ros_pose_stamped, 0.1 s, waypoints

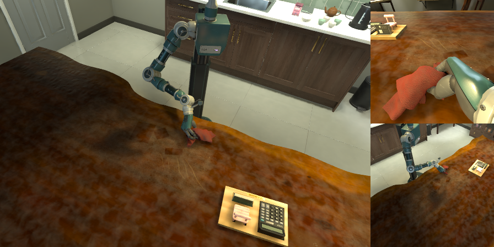R 546 -75 783, 33 52 -79, 84 -54 0, 11, tips 10 29 125, 25 53 126, 7 57 126, -10 43 56, -22 42 51. Base. Camera 1473 -247 1840, -70 8 -71, 4 100 7
pose: {position: {x: 0.5463, y: -0.0751, z: 0.7826}, orientation: {x: -0.829, y: -0.455, z: -0.285, w: 0.154}}
gripper: {position: 0.0107}
thumb: {thumb_x: 0.0098, thumb_y: 0.0290, thumb_z: 0.1248}
index: {index_x: 0.0249, index_y: 0.0526, index_z: 0.1264}
middle: {middle_x: 0.0069, middle_y: 0.0567, middle_z: 0.1259}
ring: {ring_x: -0.0101, ring_y: 0.0428, ring_z: 0.0559}
little: {little_x: -0.0219, little_y: 0.0418, little_z: 0.0506}
base: {forward: 0.0000, left: 0.0000, turn_left: 0.000}

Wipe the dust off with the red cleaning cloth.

pose: {position: {x: 0.5173, y: -0.1282, z: 0.7800}, orientation: {x: -0.857, y: -0.404, z: -0.290, w: 0.138}}
gripper: {position: 0.0000}
thumb: {thumb_x: 0.0205, thumb_y: 0.0798, thumb_z: 0.0975}
index: {index_x: 0.0167, index_y: 0.0268, index_z: 0.1128}
middle: {middle_x: 0.0039, middle_y: 0.0317, middle_z: 0.1109}
ring: {ring_x: -0.0096, ring_y: 0.0412, ring_z: 0.0572}
little: {little_x: -0.0210, little_y: 0.0401, little_z: 0.0519}
base: {forward: 0.0003, left: 0.0001, turn_left: 0.000}
